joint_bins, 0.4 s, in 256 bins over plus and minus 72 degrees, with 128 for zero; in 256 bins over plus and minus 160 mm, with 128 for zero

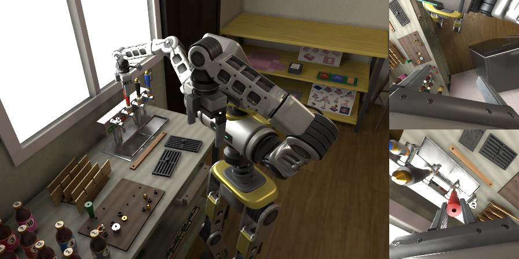R joints 29 118 -66 65 -52 73 135, 156 -725 317, 1 0 -100, 14 99 0, 29. L joints 154 32 -99 89 -34 115 -114, 280 136 643, 0 0 -100, 0 100 0, 110. Torso joints 487. Base. Camera 665 661 1124, -45 -67 -59, -82 57 -1

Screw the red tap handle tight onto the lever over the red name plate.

119 129 129 127 136 125 174 89 128 128 128 128 128 128 128 255 128 128 128 128
